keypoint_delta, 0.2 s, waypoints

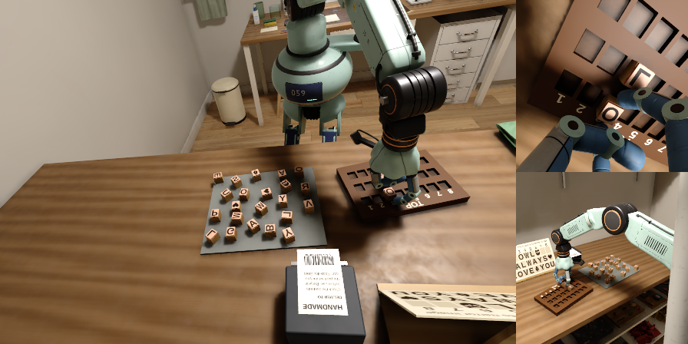R 210 495 406, 1 100 4, 99 -2 16, 40, tips 0 28 102, 22 13 145, -26 14 146. Camera 1356, -12 68 72, 98 17 0

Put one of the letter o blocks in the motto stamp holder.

R500501501496499498505499500t500500499i504505503m500500500
